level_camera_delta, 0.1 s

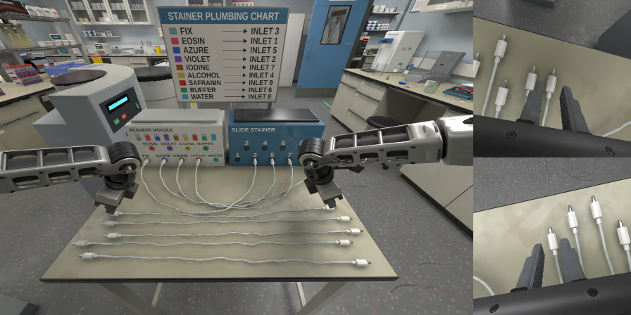R 288 411 323, 50 87 2, 3 0 -100, 23. L -370 412 303, -50 86 -1, -3 -1 100, 23. Base. Head 0 37. Camera 463, 0 60 80, 100 0 0

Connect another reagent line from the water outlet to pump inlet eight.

R501503501500500500500 L498502500499501499500 B500500500 E500500
